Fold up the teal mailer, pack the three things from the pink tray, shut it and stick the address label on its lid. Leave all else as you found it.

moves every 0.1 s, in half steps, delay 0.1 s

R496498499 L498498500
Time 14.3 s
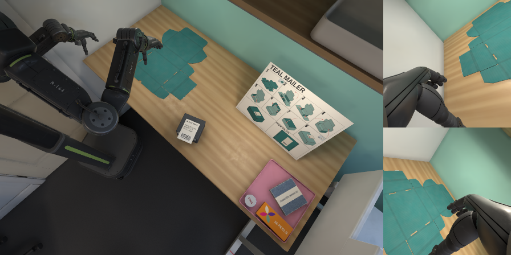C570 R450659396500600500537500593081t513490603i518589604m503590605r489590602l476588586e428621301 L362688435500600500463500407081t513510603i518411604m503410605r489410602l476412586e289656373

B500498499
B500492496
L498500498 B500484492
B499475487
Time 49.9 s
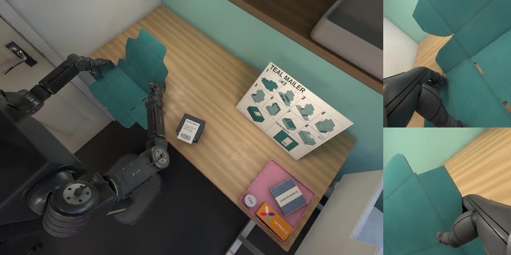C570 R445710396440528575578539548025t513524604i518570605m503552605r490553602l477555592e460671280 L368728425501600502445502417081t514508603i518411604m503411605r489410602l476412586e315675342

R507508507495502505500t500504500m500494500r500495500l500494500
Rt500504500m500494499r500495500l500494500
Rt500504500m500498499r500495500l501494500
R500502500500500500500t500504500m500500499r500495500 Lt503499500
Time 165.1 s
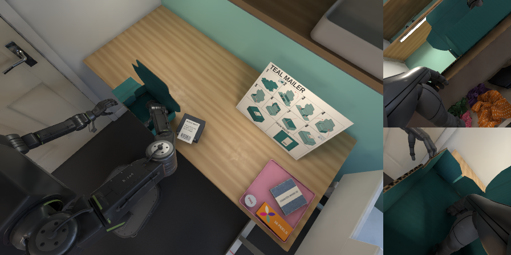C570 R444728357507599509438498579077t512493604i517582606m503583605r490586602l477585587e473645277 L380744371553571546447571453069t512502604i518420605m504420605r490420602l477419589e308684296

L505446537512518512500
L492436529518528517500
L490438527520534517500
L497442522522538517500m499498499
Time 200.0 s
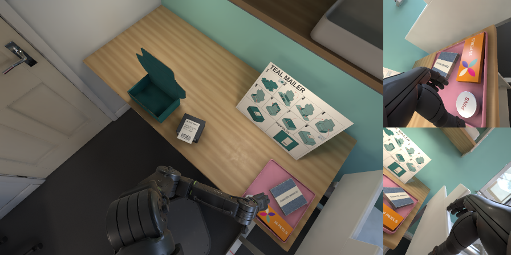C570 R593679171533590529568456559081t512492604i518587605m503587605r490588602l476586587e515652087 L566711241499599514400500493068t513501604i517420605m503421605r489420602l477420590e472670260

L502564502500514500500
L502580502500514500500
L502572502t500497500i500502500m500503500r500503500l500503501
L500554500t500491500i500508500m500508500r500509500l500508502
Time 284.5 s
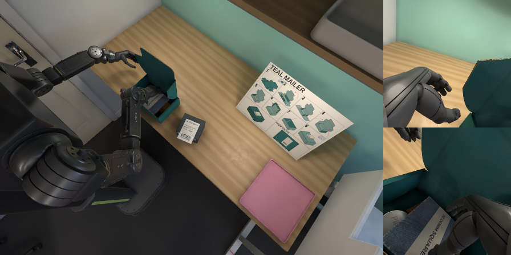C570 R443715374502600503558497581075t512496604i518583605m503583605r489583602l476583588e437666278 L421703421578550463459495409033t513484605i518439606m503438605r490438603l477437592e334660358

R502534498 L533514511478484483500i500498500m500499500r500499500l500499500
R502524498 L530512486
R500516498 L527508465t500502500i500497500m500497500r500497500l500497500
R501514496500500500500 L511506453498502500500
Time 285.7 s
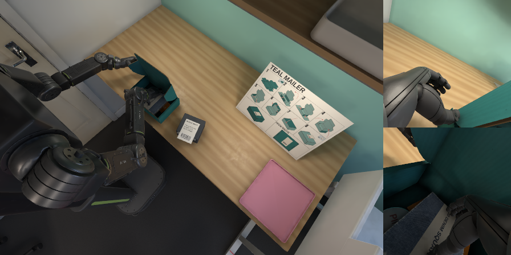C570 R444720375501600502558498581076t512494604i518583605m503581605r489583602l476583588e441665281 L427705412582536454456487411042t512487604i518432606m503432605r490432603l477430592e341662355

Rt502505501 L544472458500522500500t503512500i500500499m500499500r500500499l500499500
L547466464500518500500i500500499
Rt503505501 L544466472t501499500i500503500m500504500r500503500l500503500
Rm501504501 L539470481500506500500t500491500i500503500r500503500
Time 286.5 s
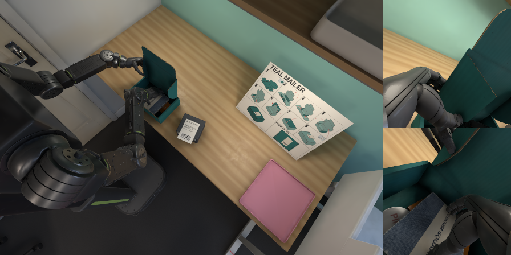C570 R444720375501600502558498581076t512495604i518583605m504584605r489583602l476583588e441665281 L438697403574536443444487418047t511493604i518434605m503433605r490434602l477432592e343662357

L512494498i500505500m500503500
Rm500502501 L510496497t502493500i500504500m500503500r500504500l500503500
Rt503505501 L510496497t502493500i500505500m500504500r500504500l500504500
Rm500501501 L508498497t502493500m500504500r500505500l500505500
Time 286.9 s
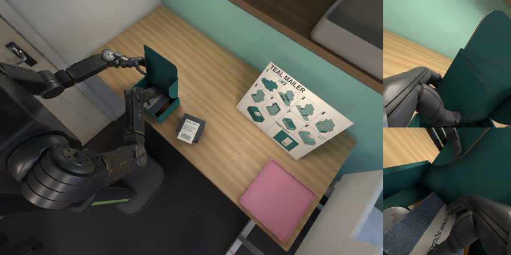C570 R444720375501600502558498581076t512495604i518583605m504584605r489583602l476583588e441665281 L440696403574536443444487418039t511489604i518438605m503436605r490439602l477438592e344662357

L508498497t502493499i500504499m500505499r500504500l500505500
L508498497t502493499i500504499m500505499r500501500l500504500
Rt504505501 Lt502492499i500504500r500501500l500501500
Rm500501500 L506498497t502492499i500504500m500503500r500501500
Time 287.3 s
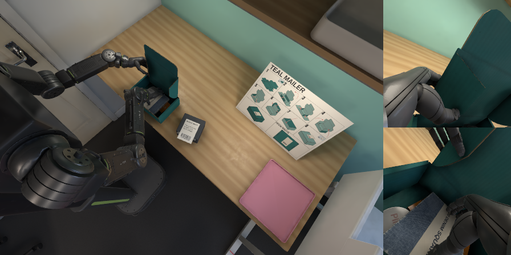C570 R444720375501600502558498581076t512495604i518583605m504584606r489583602l476583588e441665281 L441696402574536443444487418029t512484604i518443604m503442604r490443602l477442592e344662357

Rt504506501 Lt502491499i500505500m500503500l500501500
Rm500500501 Lt501491499i500506499m500504500r500502500
Lt501492499i500506499m500504500
Rm500500501 Li500506499
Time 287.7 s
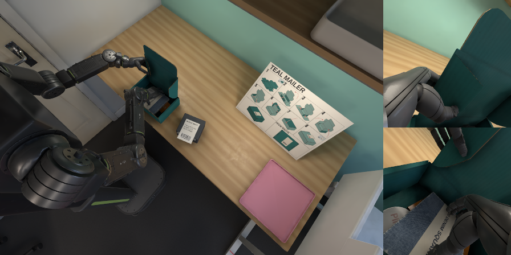C570 R444720375501600502558498581076t513495604i518583605m504584605r489583602l476583588e441665281 L442696402574536443444487418020t512479604i518447605m503445604r490444602l477443592e345662357

Rm500499500 L502500500t501493498m500503499r500502499l500501500
Lt501491497i499505498m500503499
hold
Rm499499501 L502500500t501491498i499507498m500504499l500501500
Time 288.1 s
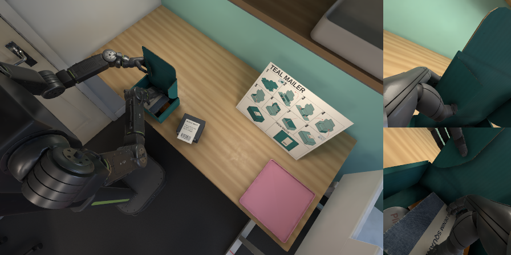C570 R444720375501600502558498581076t513495604i518583605m504584605r489583602l476583588e441665281 L442696402574535443444487418013t512475603i518450604m503448604r490446601l477444592e345662357

Lt500493499i500506499
Rt503507501 Lm500504500
Rm499498501 Lt500494499i500505499m500504500l500501500
Rt503507502 Lt500493498i500505498
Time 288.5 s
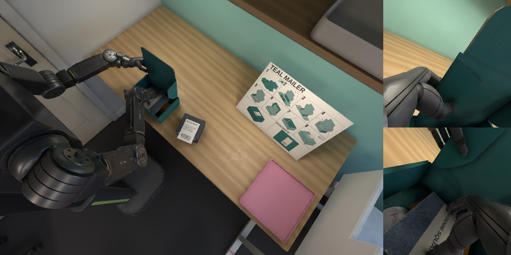C570 R444720375501600502558498582076t513495604i518583605m503584605r489583602l476583588e441665281 L442696402574535443444487418006t513471603i517454604m503451604r490446601l477445592e345662357

Lt500492498i500506498m501504499
Ll500501500
Rt503508501m500497501 L500500500
Lt500491497m500504499
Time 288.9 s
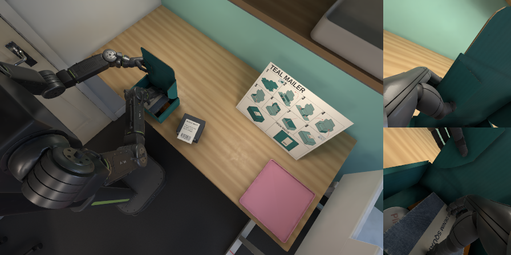C570 R444720375501600502558498582076t513495605i518583605m503584605r489583602l476583588e441665281 L442696402574536443444487418005t512471603i518455604m504453604r490446601l477446592e345662357

Ll500501500
hold
Lt500496499i500503499m500502499
L500500500t500499500i500501500m501500500
Rm500496502 L498500500t500501500i500499500m500499500r500499500l500498500
Rt502508502 Lt500499500i500500499m500500499r500501500l500499500
L496498501t500499500i500500499r500499500l500499500
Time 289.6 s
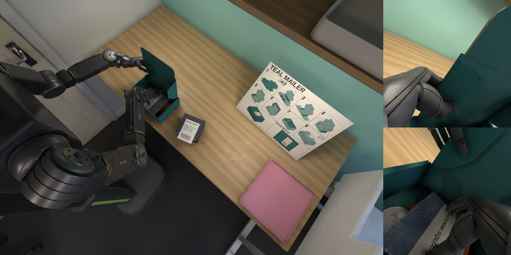C570 R444720375501600502558498582076t513495604i518583605m503584605r489583602l476583588e441665281 L442696402574536443444487418007t512473604i518454604m504452605r490446601l477447592e345662357

Rm500495501 L496498501m500500499
L496500501t500505500i500494501m500494500r500493500l500494500
L496500501i500490501m500491500r500495501l500496500
L494500501t500507499i500489501m500491500r500495501l500495500
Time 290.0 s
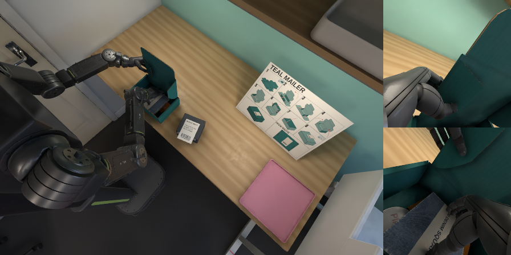C570 R444720375501600502558498581076t513495605i518583605m503584606r489583602l476583588e441665281 L441696403574536443444487418012t512475604i518452604m504450604r490445601l477445592e345662357

L496500501t500506500m500494501r500497501l500497500
Rt502508501m500495501 L496500501t501508500i500495501m500495501r500496500l500495500
L494500501t501506500i500496501l500497500
Rm500494500 L492500503t501510499i500493500m500494500r500493500l500493500
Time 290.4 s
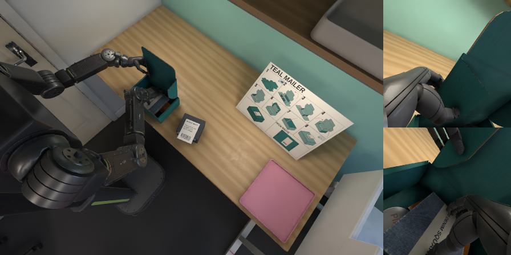C570 R444720375501600502558498581076t513495605i518583605m503584606r489583602l476583588e441665281 L440696403574536443444487418031t512484604i518441605m504441605r490439602l477439592e344661357

Rt501508501 L490500503t501506500i500496500m500496500r500497500l500496500
L485500508t501509500i500494500m500494500r500495500l500494500
Rt501509501 L476500513i500497500r500498500
Rm500494501 L463500521t501510499i500492500m500492500r500493500l500492500
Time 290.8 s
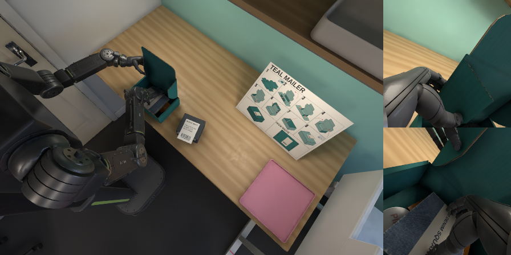C570 R444720375501600502558498581076t513495604i518583605m503584605r489583602l476583588e441665281 L438696404574535443444487418045t513493604i518435605m504435605r489434602l477433592e343661357

L449500529t501514499i500488500m500488500r500489500l500489498
L447512529510502497500t500513499i500484500m500484500r500484500l500487496
Rm500493501 L455530520523504493500t499506501i500487500m500487500r500487500l500490496
L473552504528510490500t499499501
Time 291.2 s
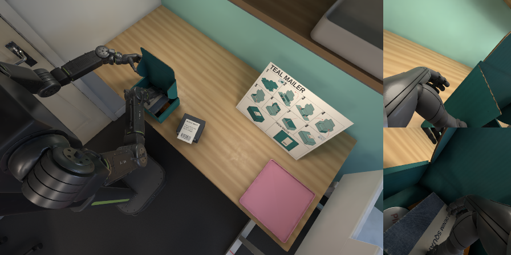C570 R444720375501600502558498581076t513495604i518583605m503584605r489583602l476583588e441665281 L431696408574536443444488418072t514507603i518422606m504423606r489422603l477422591e340661358

Rt501510501 L492566487520514489500
Rt501510501 L507566479509514491500
Rt501510502 L511560481503510494500
L508548489
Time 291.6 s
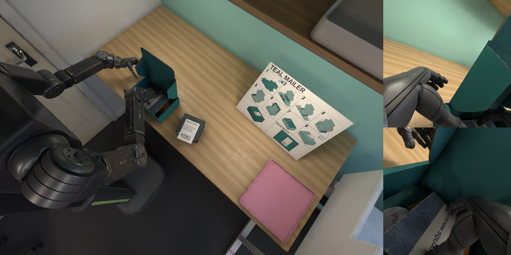C570 R444720375501600502558498581076t513495604i518583605m503584605r489583602l476583588e441665281 L428706408573538443438501422079t513507604i518415606m504415605r489415602l477415587e346661358

L505536495
Rm500493502 L502524498
Rt501511502
Rm501492502 L503510494t493499501
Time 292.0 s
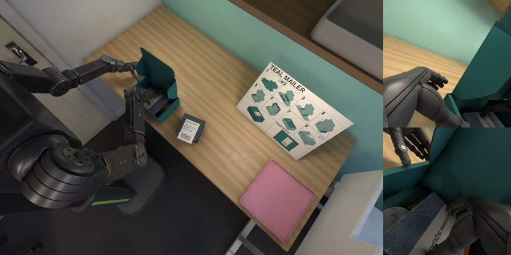C570 R444720375501600502558498581076t513495604i518583605m503584605r489583602l476583588e441665281 L429712407572537441436502423080t518507604i518415606m504415605r489415602l477415587e352660360

Lt491499501
Rm501492501 Lt489498500
Lt487499500
R501510494 Lt486499500
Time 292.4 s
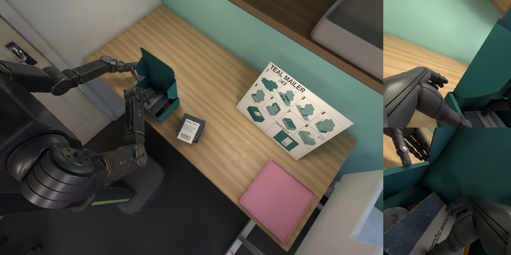C570 R444720375501600502558498581075t513496605i518583605m503584606r489583602l476583588e441665281 L429712407572537441436501423079t520507604i518415606m504415605r489415602l477415587e352660360

R501484492 Lt484498500
R498452486502500500500t501507500i500496500m500494500r500496500l500497501 Lt483498499
R489414480510504499500t500506499i500490500m500494499r500491500l501493503 Lt482498499
R478388471521506497500t499505499i500487500m500493499r500488500l501491503 Lt481497499
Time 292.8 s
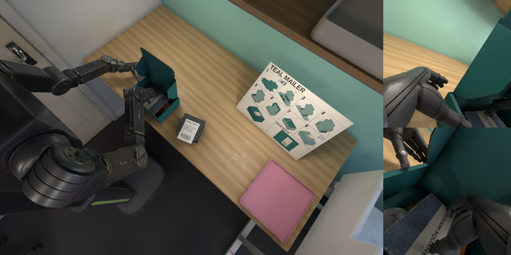C570 R444716374501600502558498581063t514504606i518581605m504577606r489581602l476581589e441665280 L429713407571537441436500423081t520509604i518415606m504415605r489415602l477415587e352660360

R469376461531508492500t499508499i500487500m500488499r500488500l500491502e490514438 Lt480495499
R465374459538508489500t499502500i500497500m500496500r500493500l500493501 Lt479495499
R470370470536506487500t501515498i499492499m500496499r500494500l500493500 Lt477495499
R480366485532506486500t500501500i500497500m500498500r500498500l500498500 Lt476495498
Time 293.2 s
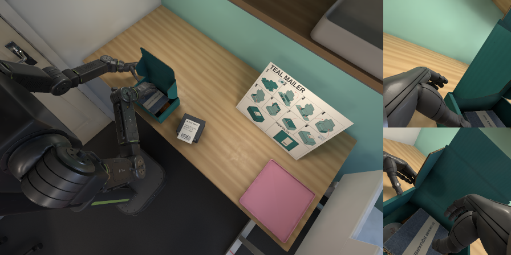C570 R439696369506598519561481577047t513509605i518569605m503568605r489568602l477571592e440667270 L429712407571537440436500423080t519508604i518415606m504415605r489415602l477415587e352660360

R495364505524504485500t500503500i500496500m500496500r500497500l500496500 Lt476495498
R507364521518502484500t500508499i500494500m500496500e485496538 Lt475495497
R521366537514502484500t502524494i500487498m500493499e487490561 Lt475494497
R531376551510502485500t500505499i500498500m500498500e507482580 Lt474494497
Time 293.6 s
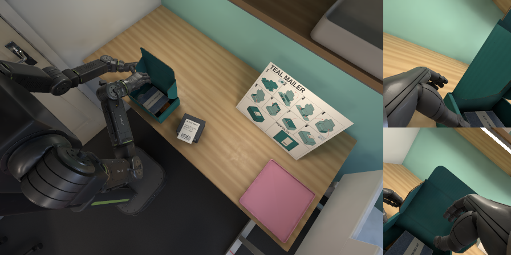C570 R438674371514594532560466572033t513518604i518562605m504564605r489565602l477566592e437668270 L429712407571537440436500423080t517508604i518415606m504415605r489415602l477415587e352660360

R542396564508502489500t499492501i500505500m500501500e522474590
R552418574i500508501m500503501e536466592 Lt473493497
R561442585e560456589
R565466586e578448578
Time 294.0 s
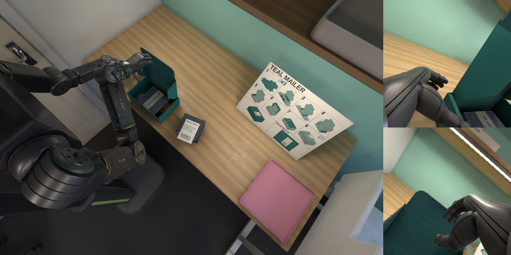C570 R445657382520591535559460570035t512516604i518563605m504564605r489565602l477566592e439664283 L429712407571537440436499423080t517508604i518415606m504415605r489415602l477415587e352660360

R553498566e566460550 Lt472492497
R537524539t500504500i500497500m500496500r500497500l500497500e540480518 Lt473492497
R520544517t500505500i500496500m500495500r500495500l500495500e517498496
R507548507t500505500i500496500m500495500
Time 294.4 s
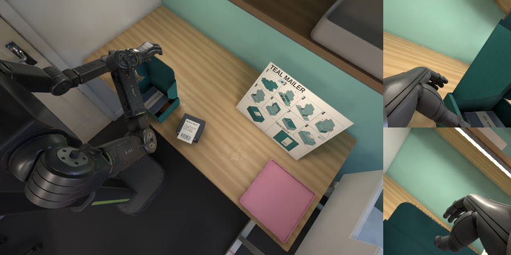C570 R453657392520591535559460570034t512516604i518563605m504563605r489564602l477565592e450658293 L429712407571537440436499423081t518508604i518415606m504415605r489415602l477415587e352660360

R504536503t500504500i500496500m500495500r500495500l500495500
Rt500504500i500496500m500495500r500495500l500495500
Ri500496500m500495500r500495500l500495500 Lt474492497
Rt500504500i500496500m500495500r500495500l500495500
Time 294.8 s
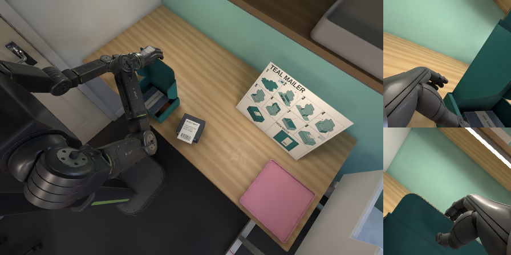C570 R454662393520591536558459570023t512521604i518557605m504556605r489557602l477558592e450658292 L429712407571537440436499423080t517508604i518415606m504415605r489415602l477415587e352660360

Rt500504500i500496500m500495500r500495500l500495500
Rt500504500i500496500m500495500r500495500l500495500 Lt473491497
Rt500504500i500496500m500494500r500495500l500495500 Lt472490497
Rt500504500i500496500m500494500r500495500l500495500
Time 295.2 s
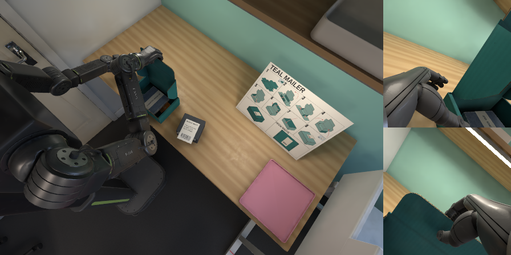C570 R454662393520591536558459570013t513526604i518553605m504550606r489552602l477552592e450658292 L429712407571537440436499423080t517508604i518415606m504415605r489415602l477415587e352660360

Rt500504500i500496500m500494500r500495500l500495500
Rt500504500i500496500m500494499r500495500l500495500
R504500501t500505500i500496500r500495500l500495500
Rt500499500i500495500r500496500l501500500
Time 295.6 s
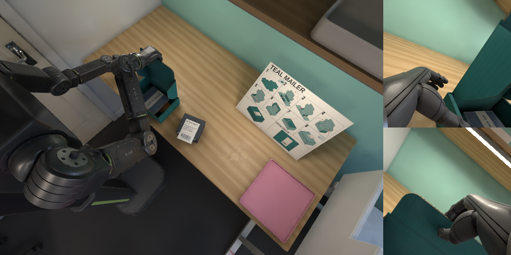C570 R454662393520591536558459570004t513529605i518548605m504543605r489546602l476547592e450658292 L429712407571537440436499423080t517508604i518415606m504415605r489415602l477415587e352660360

Ri500495500m499500500
Rt500502499r500498500l500500499 Lt473490497
Rt501519494i499494497m500496498r500496500l500498499
Rt503531486i499488493m501492496
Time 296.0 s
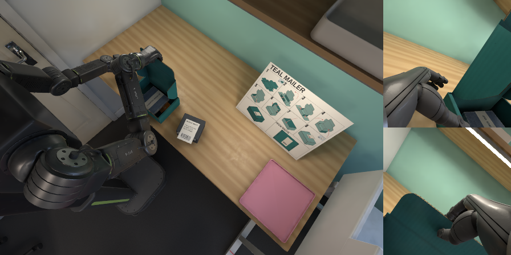C570 R454662393520591536558459570003t513528605i518544605m503543605r489543603l477547592e450658292 L429712407571537440436499423080t517508604i518415606m504415605r489415602l477415587e352660360

Rt505538478i499484490m502490494r502493497
Rt505536479r503491495l501498499 Lt473489497
Rm502490494r503490495l501497499
Rt505534480r502491495
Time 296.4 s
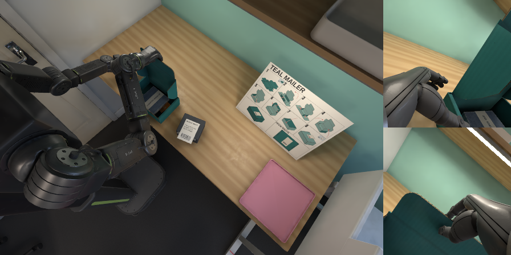C570 R454663393520591536558460571000t513532604i517543604m501542605r490542603l477547592e450658292 L429712407571537440436499423080t517508604i518415606m504415605r489415602l477415587e352660360

Rr501492496
Rm500489494
hold
Lt473490496
hold
R500500498
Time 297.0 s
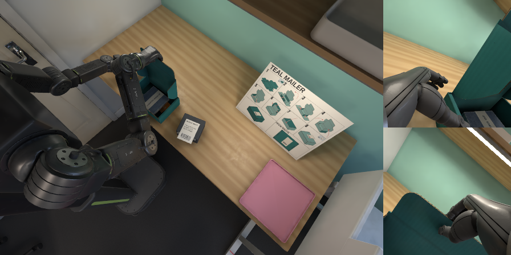C570 R454663393520591536558460571000t513532604i517543604m504542605r490542603l477547592e450658292 L429712407571537440436499423080t517508604i518415606m504415605r489415602l477415587e352660360

R497500495502502498500 Lt475491497
R491500489505502495500
R481502475511502491500 Lt476491497
R473504464518502486500i499485492r501491495
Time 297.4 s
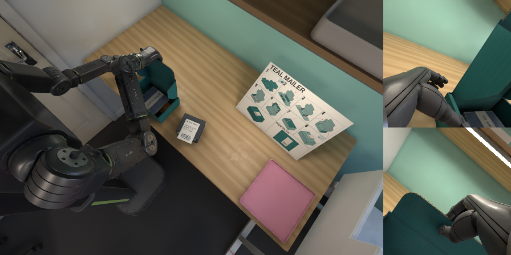C570 R454663392521591536558459570000t513532604i517543604m504542605r490542603l477547592e450659291 L429712407571537440436499423080t517508604i518415606m504415605r489415602l477415587e352660360

R469506459523502481500 Lt477491498
R471508462527502478500 Lt478491498
R478512471532502476500 Lt479492499
R483514477534502472500i498486493r503490495l501497499 Lt480492499
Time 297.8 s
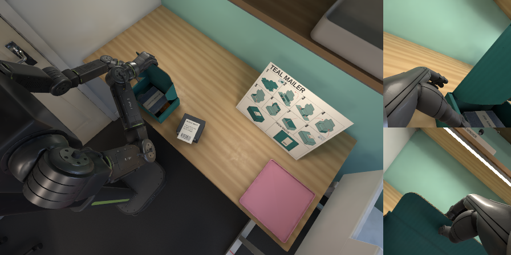C570 R449663387529584546553446565000t513532604i518542604m504542605r488542603l477547592e448663283 L429712407571537440436499423080t518508604i518415606m504415605r489415602l477415587e352660360

R488518484536502471500e501510462 Lt481493499
R493522489537502469500 Lt483493499
R497528494539500469500
R500536498538500471500 Lt484494500
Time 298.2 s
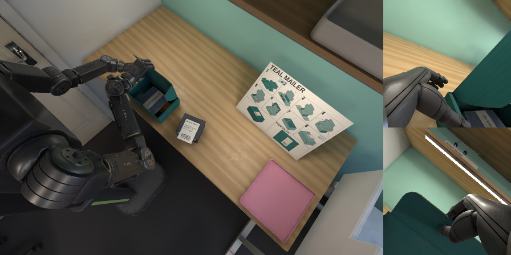C570 R447664384542567561543426552000t513533604i517543604m504542605r490543603l477548592e448665276 L429712407571537440436500423079t519507604i518415606m504415605r489415602l477415587e352660360

R504542503538500471500 Lt485494500
R509548509536500471500t505534480i499483491m500489494r501493496l500498499 Lt484495500
R514552514536500471500 Lt483495499
R517550521534500472500
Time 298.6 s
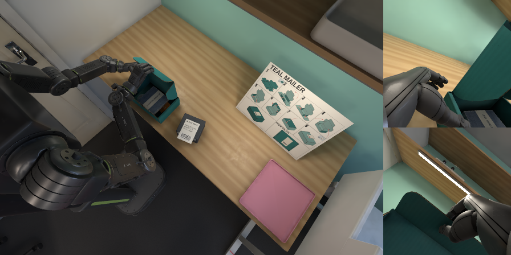C570 R447668384552544573528410534000t513534603i517544605m504544606r490544604l477547591e449665275 L428712407571537441436500423078t519506605i518415606m504415605r489415602l477415587e352660360

R521548523534500474500
R523546525532500476500t505533479r500494497
R523546525527500480500
R519542523520500485500
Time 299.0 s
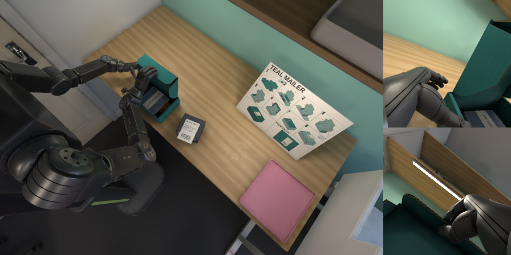C570 R450674388558520579513402515000t513534604i518543604m504544606r490544603l477546591e448662283 L429712407571537440436500423080t519507604i518415606m504415605r489415602l477415587e352660360

R514530514 Lt482493500
Lt482493499
hold
R500508498495500505500 Lt481493499
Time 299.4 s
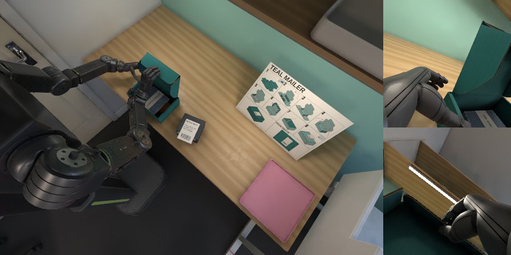C570 R452678390559507581504400505000t513534604i518544605m504545606r488545603l477546591e444659292 L429712407571537440436500423080t519507604i518415606m504415605r489415602l477415587e352660360

R491496489486500512500m501486492r502493497
R485480478477500521500
R480468473468500528500e518532412
R481462475463500531500
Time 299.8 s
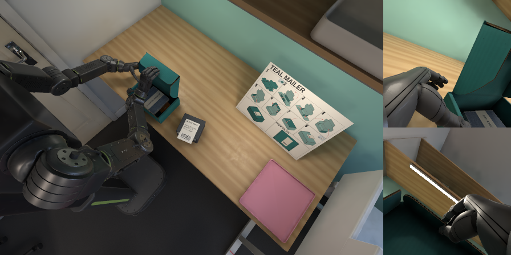C570 R451676389558513580508401510000t513534604i518544604m502545606r489545603l477546591e446661288 L429712407571537440436500423080t518508604i518415606m504415605r489415602l477415587e352660360

R488460482461498533500
R493464489463498531500t503524488i499489495m502491496r501496498
R497472494472498524500t501506498i500498499m501499499r500499500
R499480496481498518500t500499500i500501500m500502500r500501500l500501500 Lt481493499
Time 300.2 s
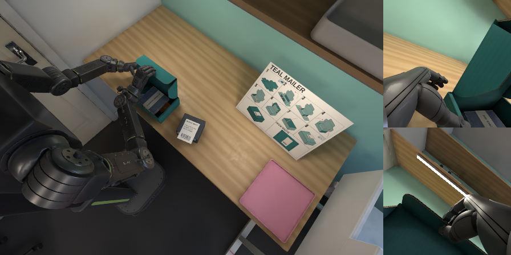C570 R448671386554540574525408531000t513533604i518543604m502544605r489544603l477546591e447665276 L429712407571537440436500423080t518507604i518415606m504415605r489415602l477415587e352660360

Ri499502500m499503500r500502500l500502500
Rt500499499i500503500m499503500r500503500l500503500
Rt500499499i500503500m499503500r500503500l500503500 Lt480492499
R500500498t500494500i500508500m500508500r500508500l499507500
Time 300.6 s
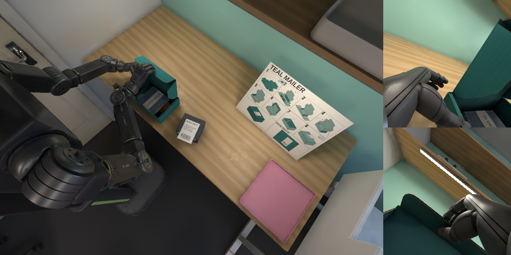C570 R448669385550550571532413539002t513531604i518546604m502546605r489546603l477548591e446666274 L429712407571537440436500423080t519508604i518415606m504415605r489415602l477415587e352660360

R499500496t500488500i499514500m501512500r500509499l499511501
R493496489500500502500t500484501i499517501m501515500r500513499l499513501
R480488471497498508500t500482501i500519501m501517500r500515500l499518501
R470478457492494511500t500481500i500518500m501518500r500518501l499519499
